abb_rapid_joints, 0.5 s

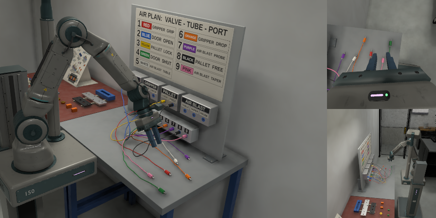R joints -74 19 -5 121 -47 32 97, 313 414 1033, 49 11 -87, 21 -98 0, 26. Torso joints 574. Base. Camera 1134 -387 1686, -65 65 -40, 68 73 8
MoveAbsJ [-74.4,19.5,-5.5,120.6,-47.4,31.9,96.7], vmax, fine, tool0;
g_MoveTo 26.4;
Set_torso [573.9];
Set_base [0.0,0.0,0.0];

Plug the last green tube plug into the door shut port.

MoveAbsJ [-74.6,33.9,-15.9,119.3,-55.6,21.0,112.7], vmax, fine, tool0;
